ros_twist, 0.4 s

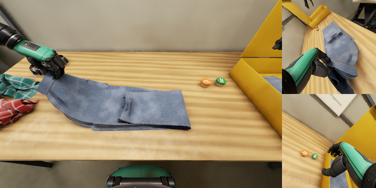R 448 -453 1107, 20 -4 -98, 96 -18 20, 60, tips 15 10 125, 21 84 126, 4 84 126, -12 84 122, -28 87 109. L 491 369 985, 0 0 -100, -3 100 0, 3, tips 16 -40 123, 20 -58 125, 4 -58 125, -13 -53 122, -27 -55 109. Base. Head 0 42. Camera 145 0 1272, 64 0 -77, 0 -100 0

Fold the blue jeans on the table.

right_twist: {linear: {x: 0.000, y: 0.000, z: 0.000}, angular: {x: 0.00, y: 0.00, z: 0.00}}
right_gripper: {position: 0.060}
right_thumb: {thumb_x: 0.000, thumb_y: 0.000, thumb_z: 0.000}
right_index: {index_x: 0.000, index_y: 0.000, index_z: 0.000}
right_middle: {middle_x: 0.000, middle_y: 0.000, middle_z: 0.000}
right_ring: {ring_x: 0.000, ring_y: 0.000, ring_z: 0.000}
right_little: {little_x: 0.000, little_y: 0.000, little_z: 0.000}
left_twist: {linear: {x: -0.001, y: -0.110, z: 0.096}, angular: {x: 0.00, y: 0.00, z: 0.00}}
left_gripper: {position: 0.000}
left_thumb: {thumb_x: 0.000, thumb_y: 0.000, thumb_z: 0.000}
left_index: {index_x: 0.000, index_y: 0.000, index_z: 0.000}
left_middle: {middle_x: 0.000, middle_y: 0.000, middle_z: 0.000}
left_ring: {ring_x: 0.000, ring_y: 0.000, ring_z: 0.000}
left_little: {little_x: 0.000, little_y: 0.000, little_z: 0.000}
cmd_vel: {linear: {x: 0.000, y: 0.000}, angular: {z: 0.000}}
head: {pan: 0.00, tilt: 0.00}
